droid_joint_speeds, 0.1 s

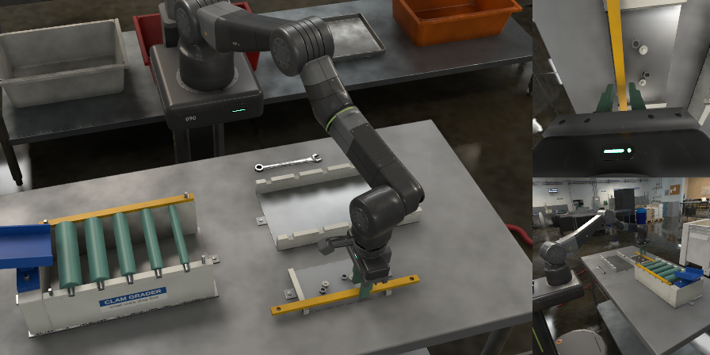R joints -17 77 27 0 76 -73, 793 156 39, 0 0 -100, -100 1 0, 27. Torso joints 526. Base. Camera 1532 -278 1167, -68 21 -70, 28 96 2

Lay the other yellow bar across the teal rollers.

[0.00, 0.04, 0.01, 0.00, -0.05, 0.00, 0.76, 0.000, 0.000, 0.000, 0.00]
